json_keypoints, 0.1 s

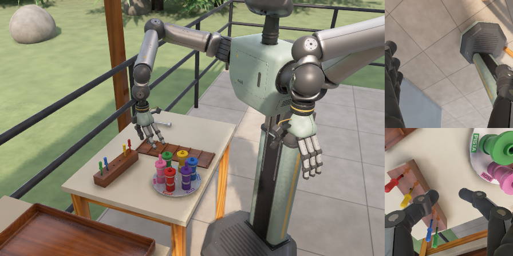R 503 -245 173, -1 1 -100, -26 96 2, 26, tips 0 -23 145, 23 103 129, 0 21 147, -23 98 133. L 336 448 438, 0 0 -100, 0 -100 0, 126, tips 0 76 145, 23 -74 147, 0 -74 147, -23 -74 147. Base. Camera 974 967 974, -44 -74 -50, -86 50 1
{"right": {"points": [504.7, -246.3, 292.5, 509.5, -267.0, 172.2, 497.3, -222.1, 173.0], "thumb": [0.0, -23.0, 145.2], "index": [23.0, 102.5, 129.0], "middle": [0.0, 21.2, 146.6], "ring": [-23.0, 98.3, 132.9]}, "left": {"points": [336.5, 448.0, 557.6, 336.3, 374.8, 437.7, 336.3, 520.9, 437.4], "thumb": [0.0, 75.7, 144.9], "index": [23.0, -74.1, 146.5], "middle": [0.0, -74.1, 146.5], "ring": [-23.0, -74.1, 146.5]}, "base": [0.0, 0.0, 0.000]}

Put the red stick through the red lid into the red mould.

{"right": {"points": [523.7, -293.8, 284.7, 529.0, -316.2, 164.7, 517.0, -271.3, 164.8], "thumb": [0.0, -22.7, 145.1], "index": [23.0, 102.6, 128.9], "middle": [0.0, 21.2, 147.0], "ring": [-23.0, 103.0, 128.2]}, "left": {"points": [336.6, 448.3, 557.4, 336.3, 375.0, 437.5, 336.3, 521.1, 437.3]}}
